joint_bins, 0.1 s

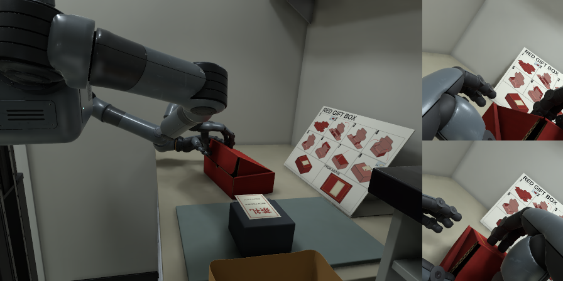R joints 81 9 -100 88 18 -77 114, 539 206 975, 36 6 -93, 93 11 36, 60, tips 16 7 124, 27 83 124, 6 85 124, -16 81 121. L joints -10 59 -25 111 88 17 36, 548 271 948, 57 -80 -21, -82 -55 -16, 84, tips 18 4 124, 28 -97 125, 6 -96 125, -17 -97 121. Torso joints 731. Base. Camera 209 -699 1275, 30 91 -27, 95 -30 5

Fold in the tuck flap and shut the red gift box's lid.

129 128 127 129 122 125 131 116 128 128 128 128 128 128 128 128 128 128 128 128 128 128 128 128 128 128 128 234 128 128 128 128 128 128 128 128 128 128 128 128 128 128 128 128
